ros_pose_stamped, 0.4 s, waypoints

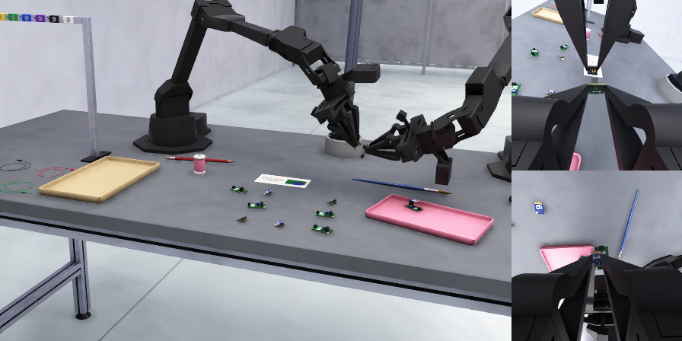R 336 45 123, -8 51 -86, -96 19 20, 11. L 332 82 106, -28 -86 -42, -96 20 21, 19. Camera 1492 97 413, -93 -21 -30, -23 97 2
right_pose: {position: {x: 0.3356, y: 0.0448, z: 0.1234}, orientation: {x: -0.591, y: 0.761, z: 0.232, w: 0.130}}
right_gripper: {position: 0.0109}
left_pose: {position: {x: 0.3322, y: 0.0820, z: 0.1061}, orientation: {x: 0.575, y: -0.617, z: 0.262, w: 0.468}}
left_gripper: {position: 0.0189}

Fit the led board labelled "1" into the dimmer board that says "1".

right_pose: {position: {x: 0.3341, y: 0.0475, z: 0.1210}, orientation: {x: -0.590, y: 0.763, z: 0.230, w: 0.127}}
right_gripper: {position: 0.0009}
left_pose: {position: {x: 0.3322, y: 0.0820, z: 0.1061}, orientation: {x: 0.576, y: -0.618, z: 0.262, w: 0.468}}
left_gripper: {position: 0.0089}
